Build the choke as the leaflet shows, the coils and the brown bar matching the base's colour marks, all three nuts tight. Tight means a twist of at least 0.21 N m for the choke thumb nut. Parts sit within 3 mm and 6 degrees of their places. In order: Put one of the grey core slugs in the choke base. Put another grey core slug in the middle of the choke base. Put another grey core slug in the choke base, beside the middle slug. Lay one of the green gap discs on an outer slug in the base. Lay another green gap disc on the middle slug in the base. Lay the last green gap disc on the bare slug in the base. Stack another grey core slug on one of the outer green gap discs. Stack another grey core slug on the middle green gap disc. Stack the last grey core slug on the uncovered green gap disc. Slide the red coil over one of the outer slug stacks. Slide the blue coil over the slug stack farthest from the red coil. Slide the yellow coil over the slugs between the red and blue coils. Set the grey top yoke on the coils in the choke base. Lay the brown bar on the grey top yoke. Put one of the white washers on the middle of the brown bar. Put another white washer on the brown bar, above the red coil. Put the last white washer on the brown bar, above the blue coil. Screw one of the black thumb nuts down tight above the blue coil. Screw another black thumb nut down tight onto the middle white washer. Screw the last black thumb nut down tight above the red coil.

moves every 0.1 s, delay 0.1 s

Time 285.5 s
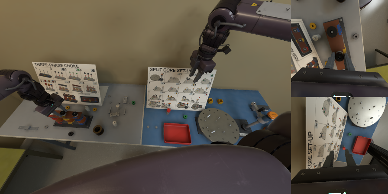C556 R562602345500600500524500403033e608523288 L376647318500600500460500408027e375557247

hold
L501499499500522500500e501495505
L501499499500544500500
L501499499500550500500
L501499500500550500500
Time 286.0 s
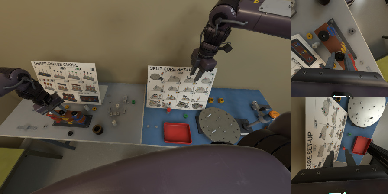C556 R562600345500600500524500403033e608523287 L376645318500600500432500426027e375553248

L501499500500551500500e503494507
L501499499500551500500
L501499499500550500500
L501499499500550500500e502493506
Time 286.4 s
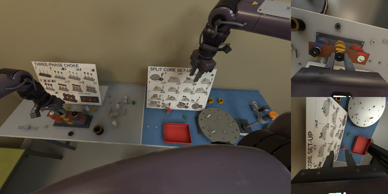C556 R562601345500600500524500403033e608523288 L376647318500600500400500495027e375552248

L501499499500551500500
L501499500500551500500
L501499500500550500500
L501499500500550500500e502493506
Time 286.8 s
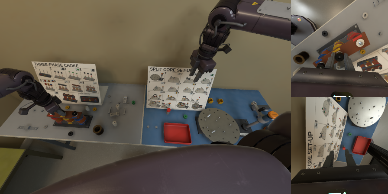C556 R562601345500600500524500403033e608523288 L376647318500600500433500574027e376549249

L501499499500551500500
L501499499500551500500
L501499500500551500500e503492506
L501499500500550500500
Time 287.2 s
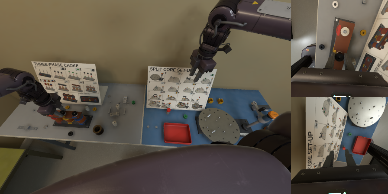C556 R562601345500600500524500403033e608523288 L376647318500600500495500600027e376546250

L501499500500550500500
L501499499500550500500e502498504
L501499500500550500500e501502503
L501499500500551500500
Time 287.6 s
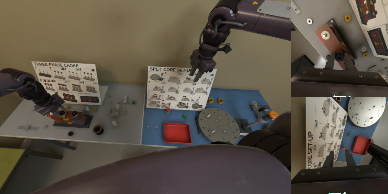C556 R562601345500600500524500403033e608523288 L376647318500600500573500568027e377544251

L501499500500551500500e502499504
L501499500500551500500e502502504
L501499500500551500500
L501499500500550500500e501502503
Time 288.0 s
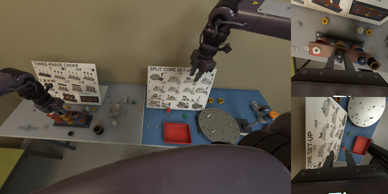C556 R562600345500600500524500403033e608523288 L376646318500600500600500496027e377543251

L501499500500550500500
L501499500500551500500e501502503
L501499500500551500500
L501499500500550500500
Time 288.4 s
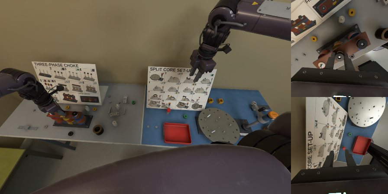C556 R562601345500600500524500403033e608523288 L376647318500600500575500434027e377544251

L501499500500550500500
L501499500500547500510
L501499500500530500508
L501499500500511500500
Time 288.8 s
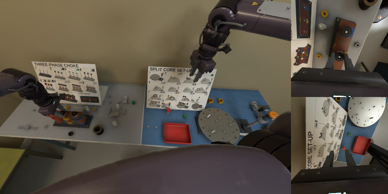C556 R562601345500600500524500403033e608523288 L376647318500600500503500400027e377542252

hold
L500499498
hold
hold
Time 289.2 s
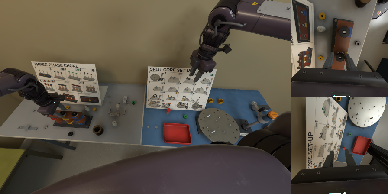C556 R562601345500600500524500403033e608523287 L376647318500600500499500400035e377541252

hold
hold
hold
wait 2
L500499498
